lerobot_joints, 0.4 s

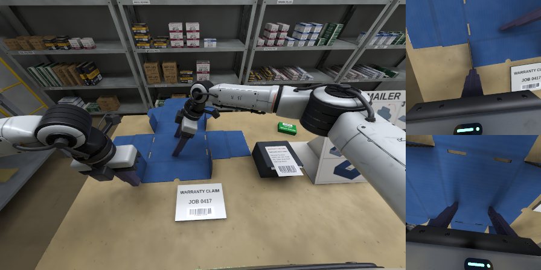R joints 88 9 -97 68 -74 61 -36, 527 85 19, 0 43 -90, -100 0 0, 92. L joints 92 59 -94 131 -95 82 -107, 357 200 39, 9 -7 -99, 0 -100 7, 0. Torso joints 281. Base. Camera 149 -5 452, 70 -4 -71, -6 -100 0
{"right_j1.pos": 88.0, "right_j2.pos": 9.2, "right_j3.pos": -97.5, "right_j4.pos": 68.4, "right_j5.pos": -74.1, "right_j6.pos": 60.6, "right_j7.pos": -35.7, "right_grip.pos": 72, "left_j1.pos": 91.5, "left_j2.pos": 59.2, "left_j3.pos": -93.9, "left_j4.pos": 131.4, "left_j5.pos": -94.6, "left_j6.pos": 82.2, "left_j7.pos": -107.4, "left_grip.pos": 0, "t1.pos": 280.9, "forward.pos": 0.0, "left.pos": 0.0, "turn_left.pos": 0.0}

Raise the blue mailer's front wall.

{"right_j1.pos": 87.1, "right_j2.pos": 8.7, "right_j3.pos": -98.3, "right_j4.pos": 67.9, "right_j5.pos": -74.8, "right_j6.pos": 60.0, "right_j7.pos": -35.9, "right_grip.pos": 72, "left_j1.pos": 93.5, "left_j2.pos": 57.8, "left_j3.pos": -91.8, "left_j4.pos": 127.8, "left_j5.pos": -91.0, "left_j6.pos": 84.3, "left_j7.pos": -109.8, "left_grip.pos": 0, "t1.pos": 280.1, "forward.pos": 0.0, "left.pos": 0.0, "turn_left.pos": 0.0}
